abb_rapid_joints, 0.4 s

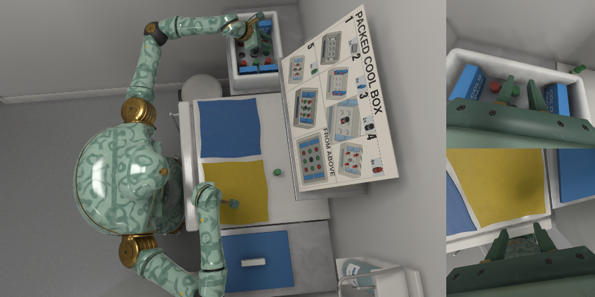R joints 141 31 -86 122 -92 113 -124, 377 -89 152, 0 0 -100, 0 -100 0, 50. L joints 124 82 -91 93 -117 66 -3, 638 528 134, 75 2 -66, 4 -100 1, 28. Torso joints 153. Base. Camera 423 -138 1277, 1 21 -98, 100 -5 0
T_ROB_R: MoveAbsJ [141.0,31.0,-85.8,122.5,-91.9,112.6,-123.6], vmax, fine, tool0;
T_ROB_R: g_MoveTo 50.0;
T_ROB_L: MoveAbsJ [123.7,82.2,-90.6,92.6,-116.7,66.5,-3.2], vmax, fine, tool0;
T_ROB_L: g_MoveTo 27.6;
Set_torso [153.1];
Set_base [0.0,0.0,0.0];

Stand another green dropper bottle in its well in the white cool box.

T_ROB_R: MoveAbsJ [140.9,31.0,-85.8,122.5,-91.9,112.6,-123.6], vmax, fine, tool0;
T_ROB_L: MoveAbsJ [134.8,79.8,-92.5,99.7,-123.8,85.4,-0.6], vmax, fine, tool0;
T_ROB_L: g_MoveTo 27.0;
Set_base [0.1,0.1,0.0];
